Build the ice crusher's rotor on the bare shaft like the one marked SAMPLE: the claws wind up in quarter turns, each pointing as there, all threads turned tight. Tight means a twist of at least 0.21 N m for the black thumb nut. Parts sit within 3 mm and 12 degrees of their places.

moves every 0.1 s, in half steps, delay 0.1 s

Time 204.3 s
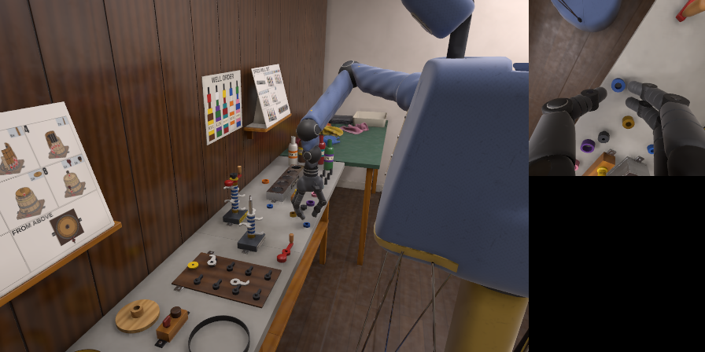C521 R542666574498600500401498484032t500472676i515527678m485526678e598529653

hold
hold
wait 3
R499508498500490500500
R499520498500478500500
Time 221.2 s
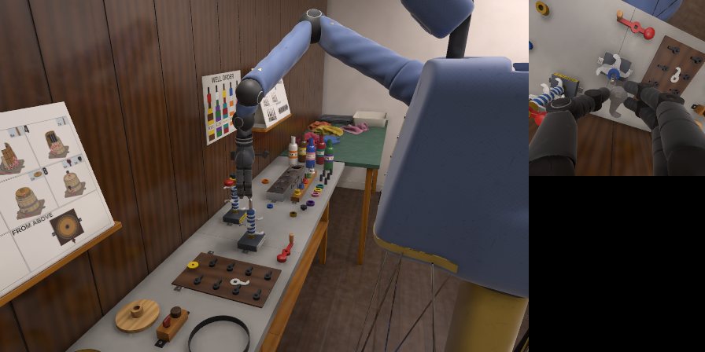C521 R480623538500600500493500400021t500477676i515520678m485523678e546481605

R522512509
R510516502
R503520496
R500524496e489518501
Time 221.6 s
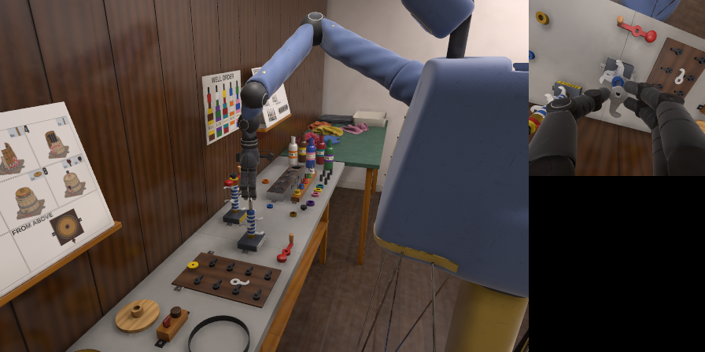C521 R484626540500600500488500401021t500477676i515520678m485523678e548484609

R501528497e489520501
R502526499e490522502
R502524499e491522504
R501526497e491524504
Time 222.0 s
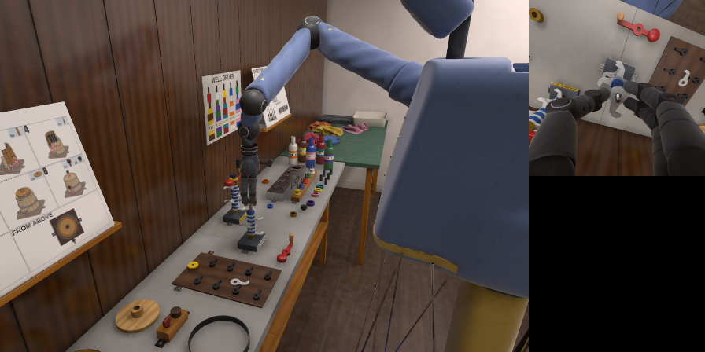C521 R483632541500600500488500401021t500477676i515520678m485523678e546487608

R501538497e486532502
R501542497e483536501
R500532496e488526503
R500518496e493518503
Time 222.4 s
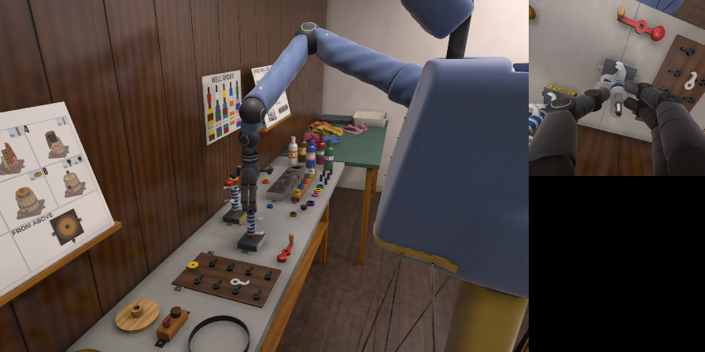C521 R483640541500600500488500401021t500477676i515520678m485523678e543492608

R501506497e497512504
Re502504504
hold
hold
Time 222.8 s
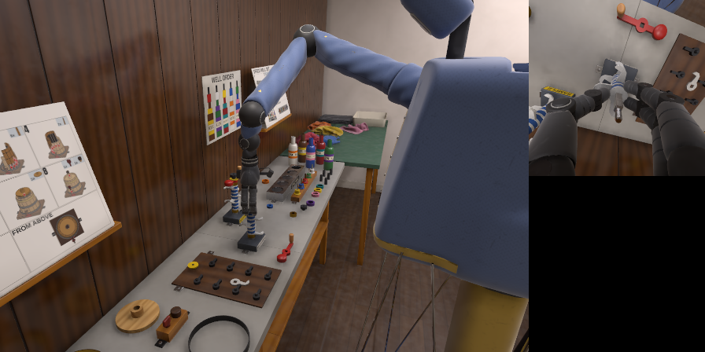C521 R483642541500600500488500401021t500477676i515520678m485523678e542494609

hold
Rt500507498i500495498m500495499
Rt500503499i500498499m500498499
Rt500499500i500501500m500501500
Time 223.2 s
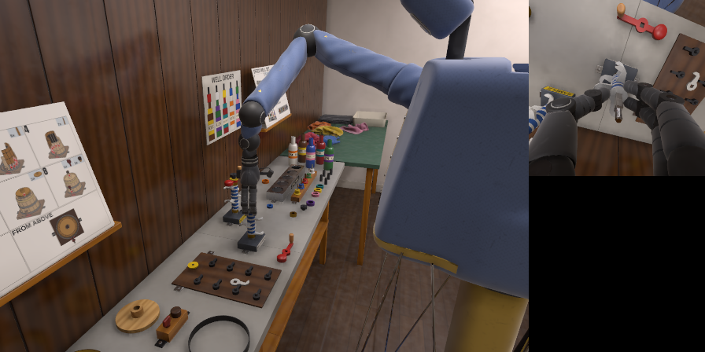C521 R483642541500600500488500401022t500477676i515520678m485523678e543494608

Rt500498500i500502500m500502500
Rt500497500i500503500m500503500
Rt500496500i500504500m500504500
Rt500497500i500504500m500503500
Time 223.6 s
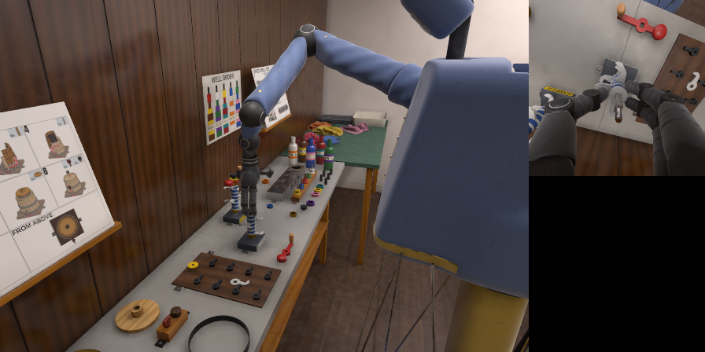C521 R483642541500600500488500401027t500474676i515523678m485526678e543494609

Ri500504500m500501500
Ri500502500m500499500
R509486496
R520472495
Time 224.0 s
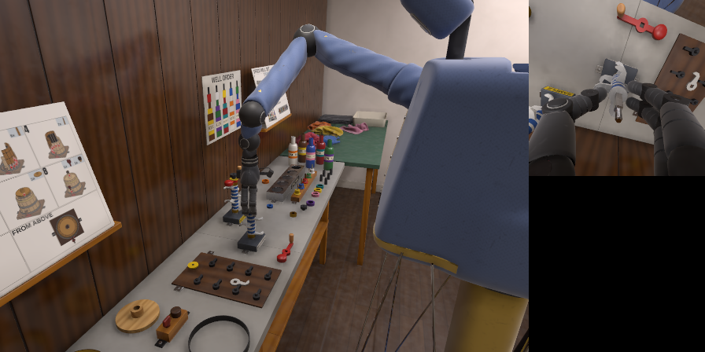C521 R484642540500600500488500401032t500472676i515527678m485527678e543494608

R535468495500498500500
R550474494
R552488515500494500500e533488528
R544500541499492498500e543494539
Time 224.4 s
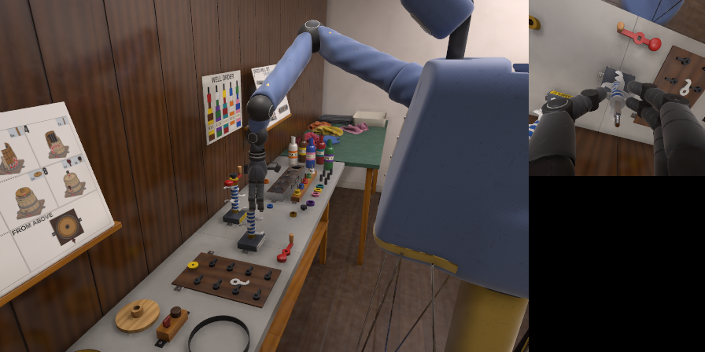C521 R492636540499600500490500401032t500472676i515527678m485527678e547490611

R536514576499488498500e554508554
R528526602499484498500e566518564
R521532620500482500500e572520568
R517536625500480500500e569524562
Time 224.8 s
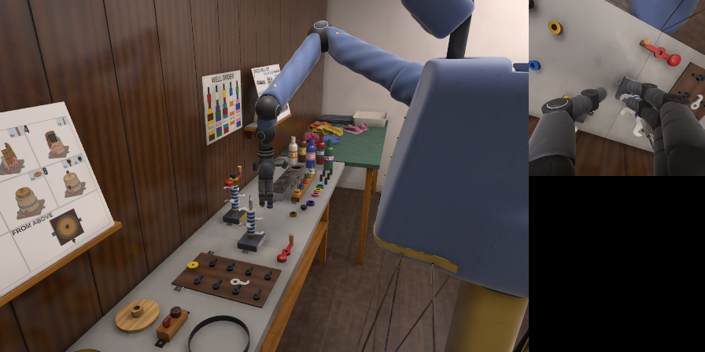C521 R498640558500600499500499400032t500472676i515527678m485526678e558490621

R512534623500478500500e565532558
R506536621500476500500e575570575
R505536624500476500500e586612588
R507538627500478500500e589620582
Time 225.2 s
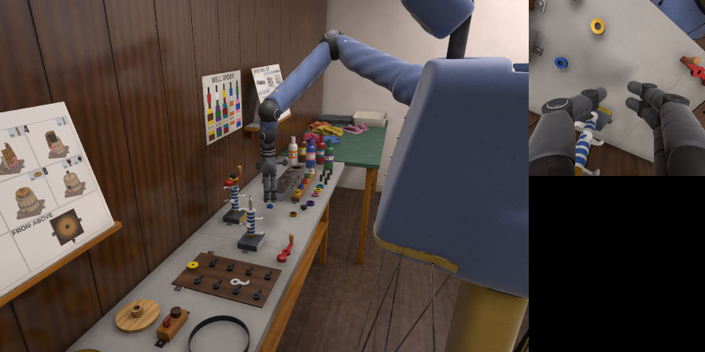C521 R500648585500600498516498401032t500472676i515527678m485526678e573498635

R507540627500480500500e577602561
R506540621503482501500e555564536
R504538602503486501500e534534520
R503536581503490501500e522536514
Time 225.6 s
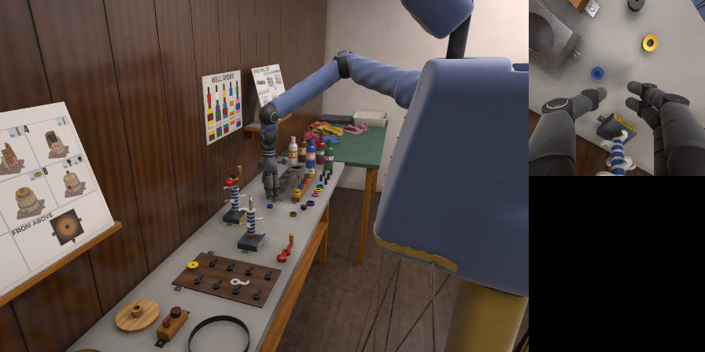C521 R502657611501600497530497405032t500472676i515527678m485526678e589518648

R502534550e518550514
R503534525503498501500e512550512
R501522506
hold
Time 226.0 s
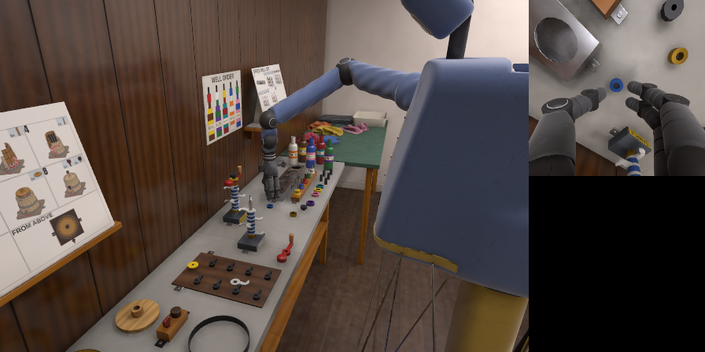C521 R503665621501600497533497406032t500472676i515527678m485526678e593526651

hold
hold
hold
hold
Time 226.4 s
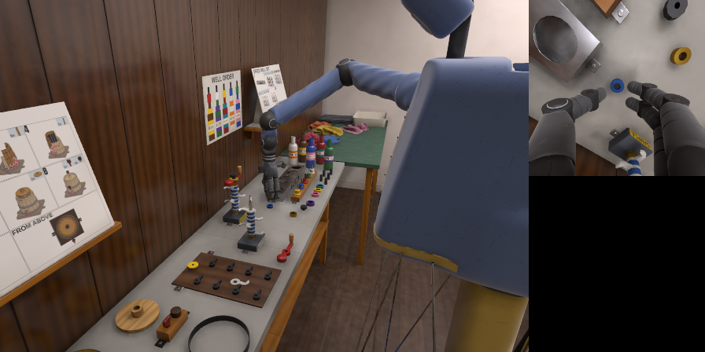C521 R502666621501600498533498406032t500472676i515527678m485526678e593527651

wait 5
R497518499
R497536499
R499542498
R499530498500500500500
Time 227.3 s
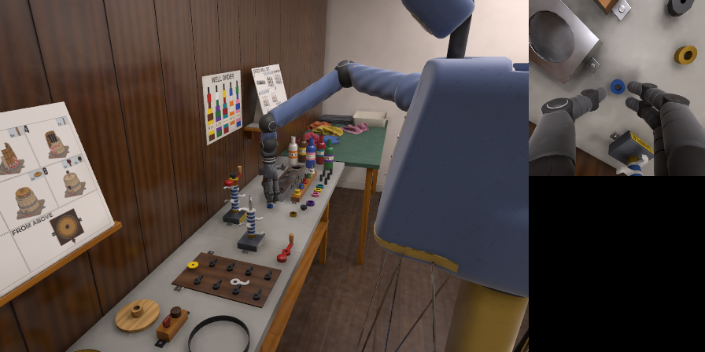C521 R502670621501600498533498406032t500472676i515527678m485526678e592530651

R501524497
R501518497
R501512497
Rt500503500i500496500m500496500
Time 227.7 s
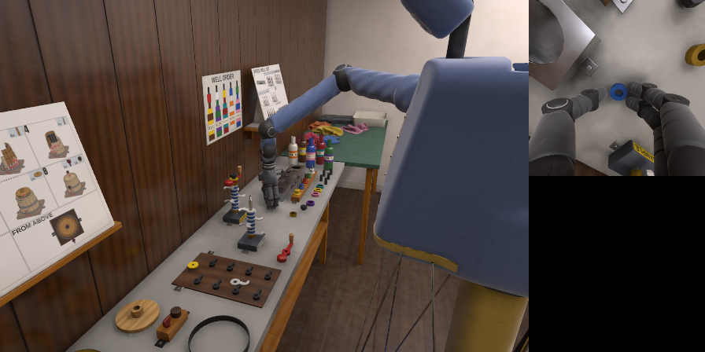C521 R502676622501600498533498406031t500472676i515527678m485526678e590533650

Rt500503501i500495500
Rm500496500
Rt500503501i500495500m500496500
Rt500504500i500495500m500496500
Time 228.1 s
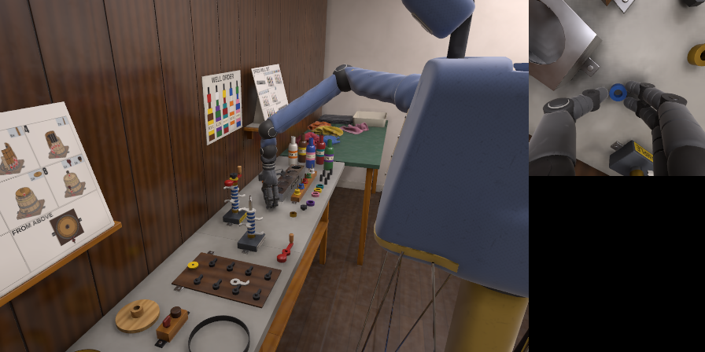C521 R501676622500600499533499406026t500474676i515523678m485523678e590533650

Rt500504500i500495500m500496500
Rt500500501i500501500m500496500
Rt500499500i500501500m500495500
Rt500502499i500497499m500499499
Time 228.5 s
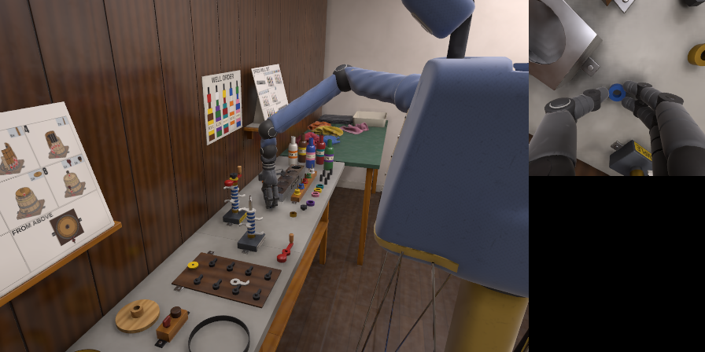C521 R501675622500600499533499406022t500475677i515520678m485519678e590533650

Rt500506499i500494499m500498499
Rt500506499i500495499
Ri500497499
hold
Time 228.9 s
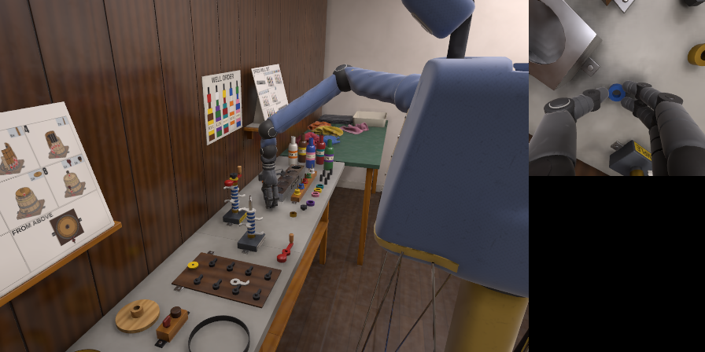C521 R501676622500600499533499405021t500475676i515518678m485518678e590533650

hold
R504496494
R504486494
R502468495e504482500
R501450493t500503499
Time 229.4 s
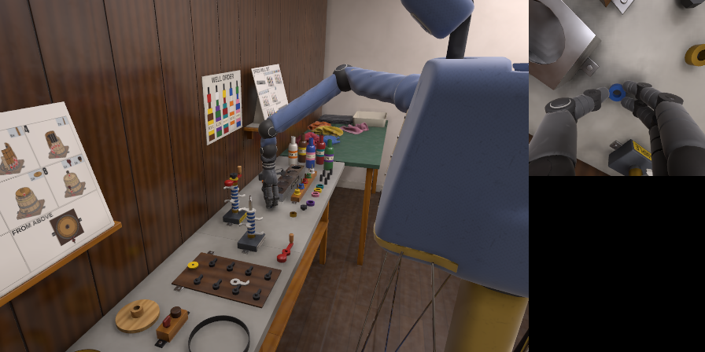C521 R502674622501600498533498406020t500476677i515519678m485519678e591533651

R503430479
R510420460
R513412434t500504499
R517412410e499454494
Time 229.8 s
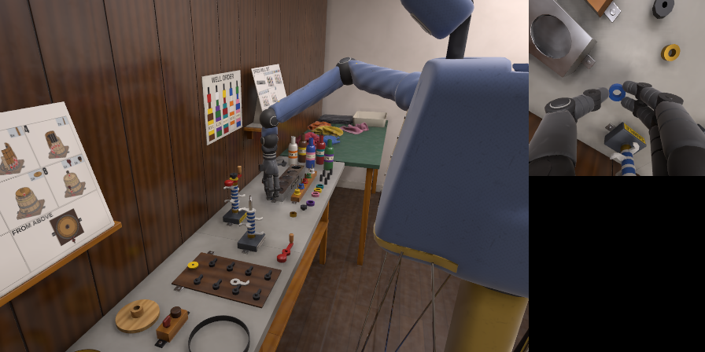C521 R503660616500600498533498406021t500475677i515519678m485519678e594526651

R516414397t500505498m500497499e488452488
R511416393i500496499e476452482
R502420391502500499500
R487420393t500505499
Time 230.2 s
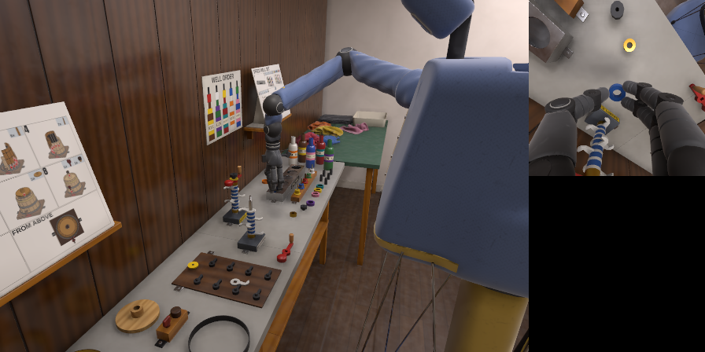C521 R506642595500600499533499406020t500476676i515519678m485519678e592515649

R470426395
R451430397e422460453
R434434403e414458443
R424438405500500500500t500504499e411464438
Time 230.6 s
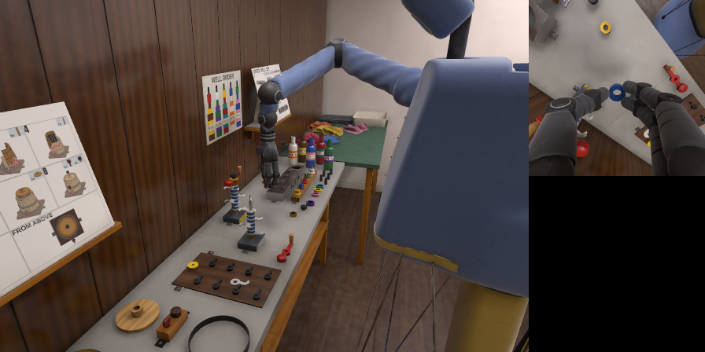C521 R498628574500600499533499406020t500476677i515519678m485519678e579506641

R424450401t500503499i500497499m500498499e408476433
R428464399500500500500e411476429
R442482401e419460423
R458496407e431468429
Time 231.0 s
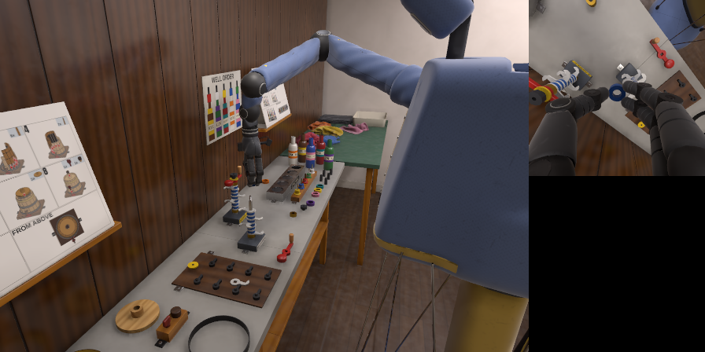C521 R483619554501600500533499406021t500476677i515519678m485519678e560499626

R477506427501500502500e451490452
R488508451
R495502476
hold
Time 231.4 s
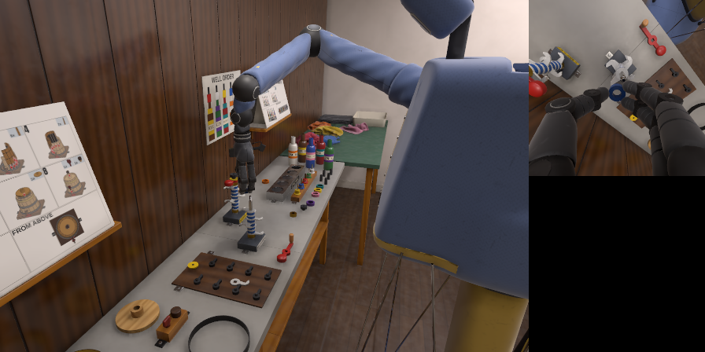C521 R478620541500600500533500406021t500476677i515519678m485519678e548494614

hold
hold
hold
hold
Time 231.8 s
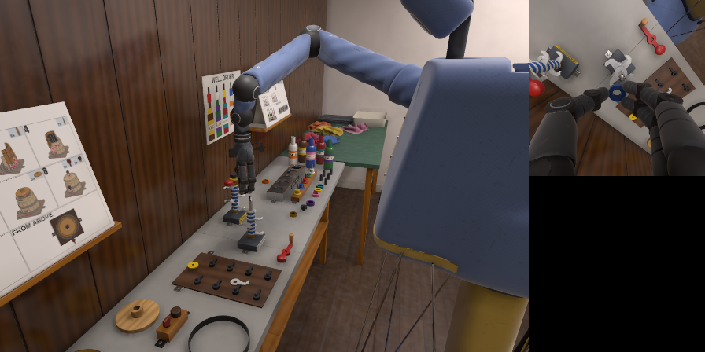C521 R478620540500600500533500406021t500476677i515519678m485519678e547494614

hold
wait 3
R500498496
hold
hold
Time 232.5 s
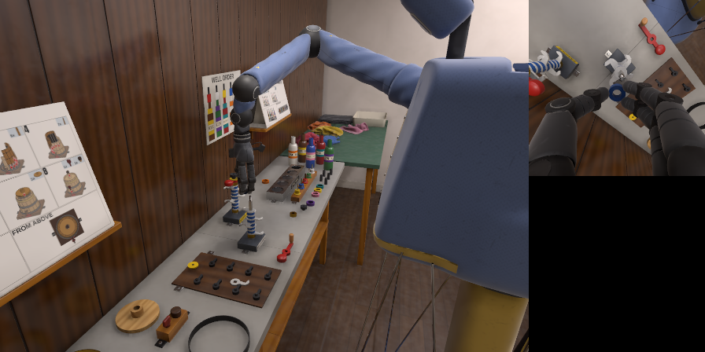C521 R478620540500600500533500406021t500476677i515519678m485519678e547495614

hold
R520502495
R535506495
R531512494
R515516495
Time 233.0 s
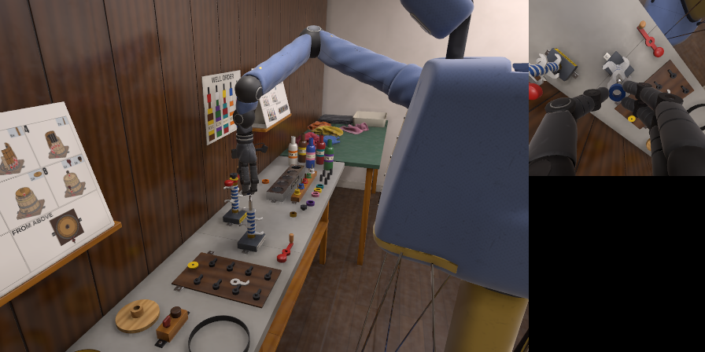C521 R481621540500600500533500406021t500476677i515519678m485519678e548495615

R505522496
R501526497
R499532498
R501536497
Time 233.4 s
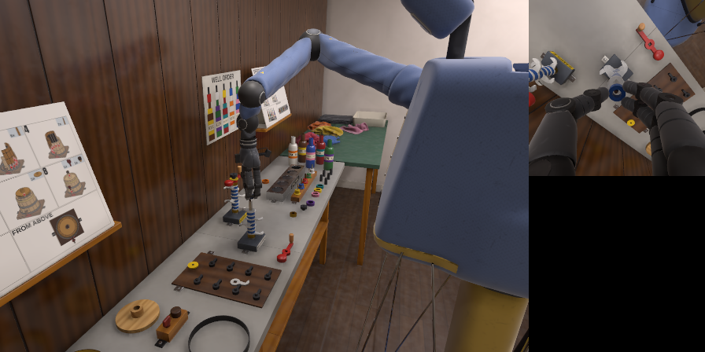C521 R483626540500600500533500406021t500476677i515519678m485519678e548498616

R503542496e490526502
R501544497m500499500
R500540496
R499528494
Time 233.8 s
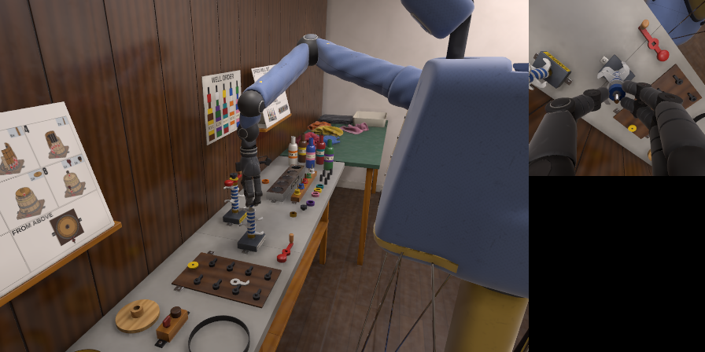C521 R483634540500600500533500406019t500476676i515518678m485518677e545503616

R500512496t500504499
R500502496t500505499m500498500
Ri500497499
hold
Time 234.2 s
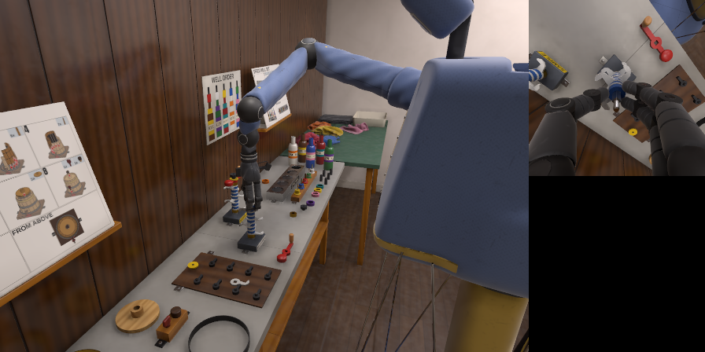C521 R483638540500600500533500406020t500475677i515518678m485518677e544506616

Rt500504499i500498500
Rt500501500i500499500m500499500
Rt500499500i500501500m500501500
Rt500498500i500502500m500503500
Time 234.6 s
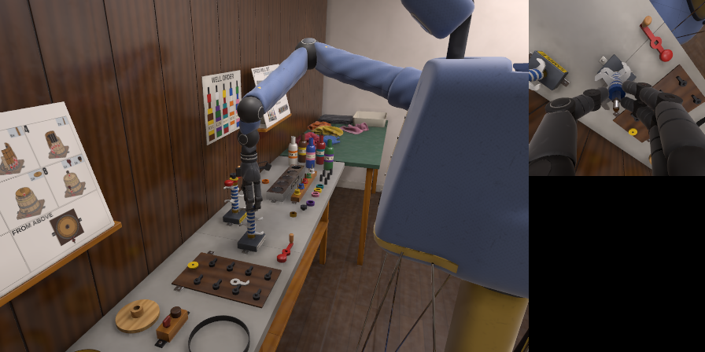C521 R483638540500600500533500406020t500475677i515518678m485517677e544506616

Rt500497500i500504500m500504500
Rt500496500i500504500m500505500
Ri500504500
Rt500500499i500505500m500504500
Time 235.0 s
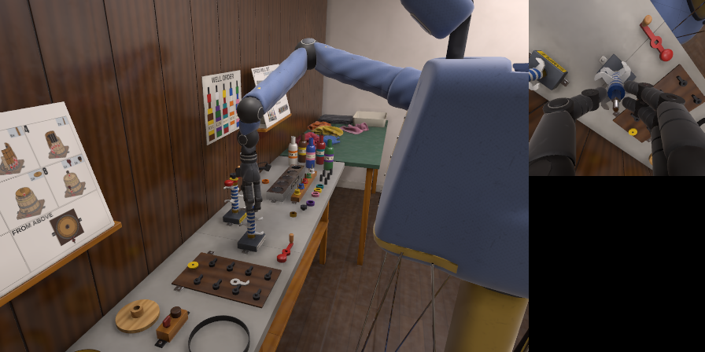C521 R483638540500600500533500406027t500471677i515521678m485521678e544506616

R501494497t500504499i500502500m500502500
R501476497500498500500
R500454496500494500500
R498438492500482500500t500501500
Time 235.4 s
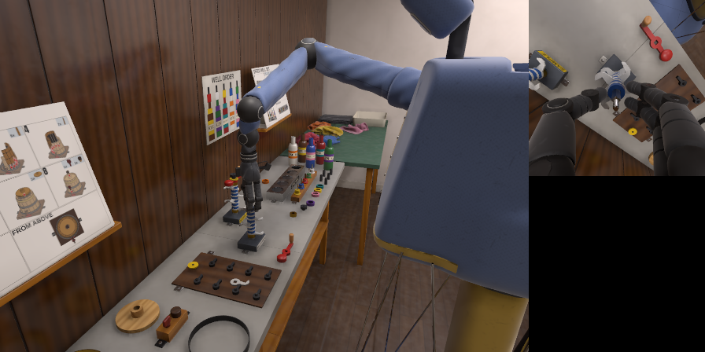C521 R483637540500600500533500406029t500473676i515525678m485524678e545505616

R499436485500472500500e510454489
R495454471500464500500e496460478
R491478453499460498500
R488508437499450498500
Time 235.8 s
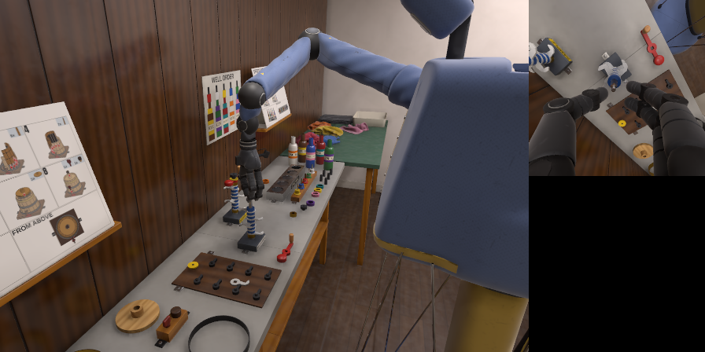C521 R482625537500600500550500413028t500474676i515525678m485524678e546496614

R486528429500440500500
R488538428500434500500
R489538430500430500500e449510442
R491538434500430500500e453508443
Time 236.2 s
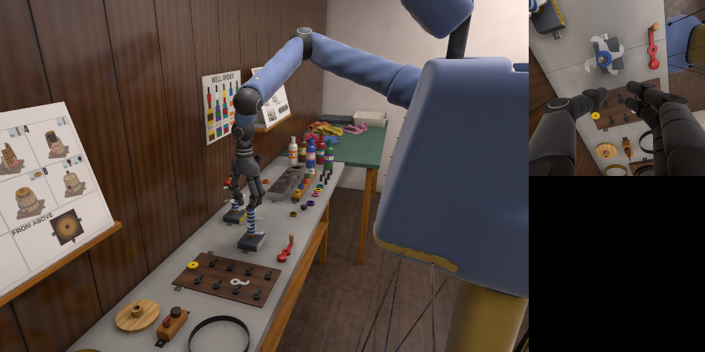C521 R480630523501600500581499441028t500474676i515525678m485524678e536497603

R490538436500430500500e456510444
R491540440500430500500e459512446
R490540441500430500500e458514445
R489542439498430501500e460516444
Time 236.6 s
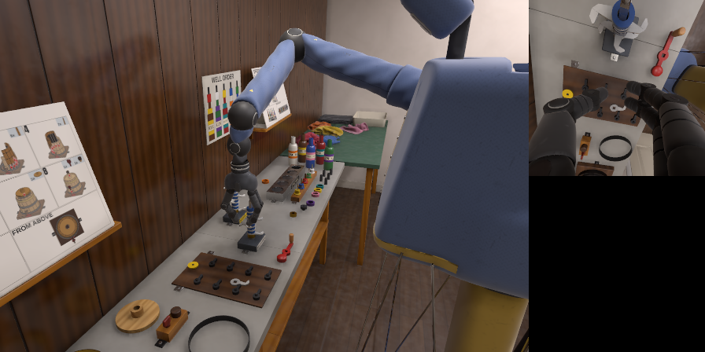C521 R477638510501600500599499488028t500474676i515525678m485524678e527498590

R491544438498430501500
R491544438500430500500
R490546436500430500500
R487552431500428500500e461520421
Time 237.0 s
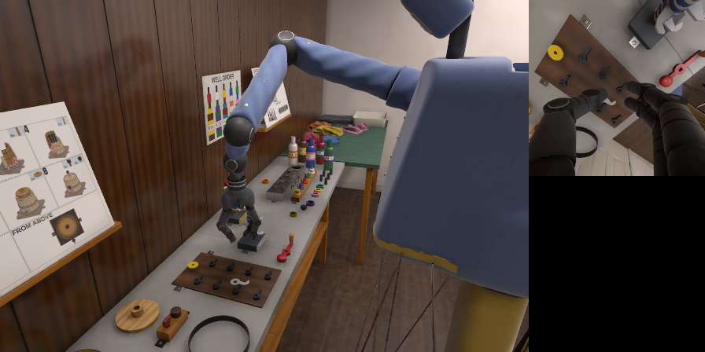C521 R475648498501600500592499538028t500474676i515525678m485524678e518501577

R486556429500430500500e461524417
R490558432500440500500e464530424
R492556440498452501500e469552448
R495550461499470503500e478568482
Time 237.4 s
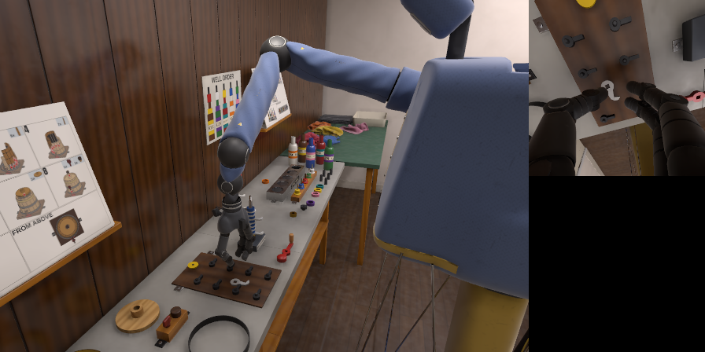C521 R472660484502600501563498577028t500474676i515525678m485524678e510506559

R498538481499486503500e487558502
R501520497
hold
hold
